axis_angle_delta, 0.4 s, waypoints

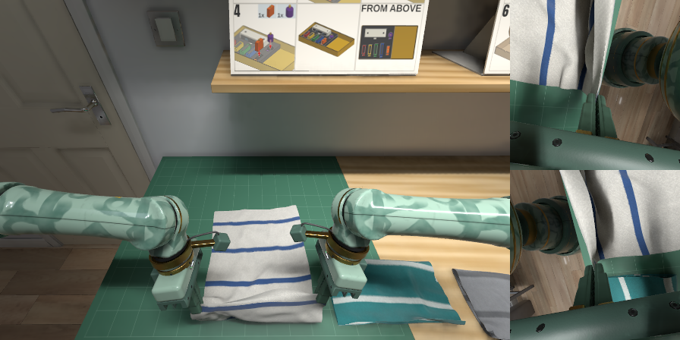R 302 -136 883, -30 18 -94, 95 0 -30, 2. L 284 117 883, -31 -18 -94, -95 0 31, 2. Base. Head 0 43. Camera 153 0 1369, 73 0 -68, 0 -100 0

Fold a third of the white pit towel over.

right position: 4.0 0.0 -1.0; rotation: -0.67 0.71 0.24 4.2; gripper: 0.3
left position: 4.0 0.0 -1.0; rotation: 0.67 0.71 -0.23 4.2; gripper: 0.3
base: 0.0 0.0 0.0
head: 0.3 0.8
